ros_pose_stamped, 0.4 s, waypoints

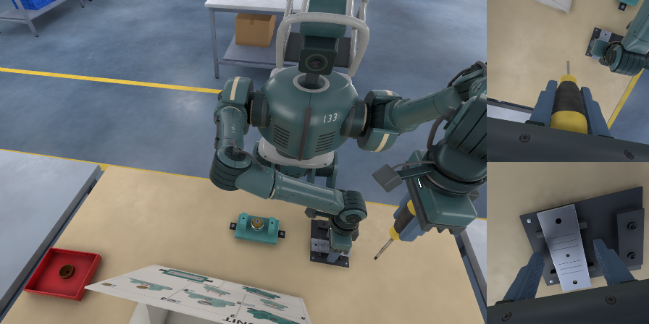R 353 121 23, 0 -1 -100, -100 0 0, 64. L 479 159 380, -1 0 -100, -100 -5 1, 29. Base. Camera 758 -59 790, -66 -13 -74, -18 98 -1
right_pose: {position: {x: 0.3530, y: 0.1210, z: 0.0233}, orientation: {x: 0.707, y: -0.707, z: 0.003, w: 0.001}}
right_gripper: {position: 0.0644}
left_pose: {position: {x: 0.4794, y: 0.1588, z: 0.3796}, orientation: {x: 0.725, y: -0.689, z: -0.001, w: 0.003}}
left_gripper: {position: 0.0288}
base: {forward: 0.0000, left: 0.0000, turn_left: 0.000}

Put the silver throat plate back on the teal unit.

right_pose: {position: {x: 0.3530, y: 0.1211, z: 0.0203}, orientation: {x: 0.707, y: -0.707, z: 0.003, w: 0.000}}
right_gripper: {position: 0.0244}
left_pose: {position: {x: 0.4793, y: 0.1588, z: 0.3799}, orientation: {x: 0.725, y: -0.689, z: -0.001, w: 0.003}}
left_gripper: {position: 0.0000}
